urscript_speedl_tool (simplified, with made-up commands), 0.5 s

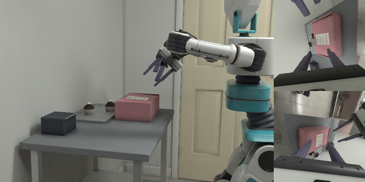R 114 209 1783, -35 66 -66, -17 -74 -65, 69. L 74 207 1607, -69 71 17, 69 71 -17, 69. Base. Camera 418, 0 17 99, 100 -1 0

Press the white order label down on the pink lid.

right: speedl(in_tool([0.001, 0.002, -0.004, 0.00, 0.00, 0.00]), a=5)
right: rq_move(117)
left: speedl(in_tool([-0.002, -0.002, -0.006, 0.00, 0.00, 0.00]), a=5)
left: rq_move(117)
set_base([0.000, 0.000, 0.000])
